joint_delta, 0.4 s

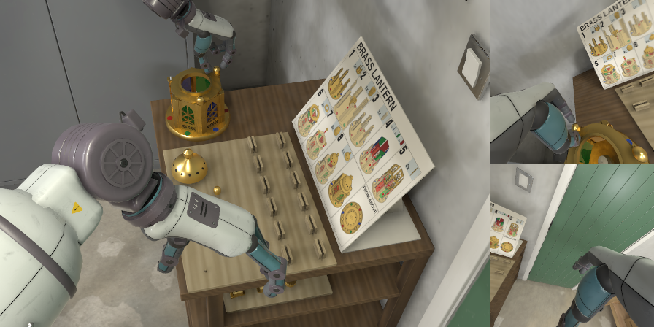R joints 79 97 -54 132 67 -81 64, 491 -487 429, 0 -1 -100, 90 -44 0, 119, tips 21 -14 152, 30 130 154, 6 130 155. L joints 98 55 -108 108 42 -58 81, 707 256 145, -1 -1 -100, -99 -14 1, 10, tips 21 -37 153, 23 -80 155, 8 -54 93. Torso joints 543. Base. Camera 382 -878 1109, 22 62 -75, 95 -32 2

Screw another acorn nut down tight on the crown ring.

R501501501501501499500500t500500500m500500500 L469401546458545176882501t500501501i500500500m500500500 B500500500
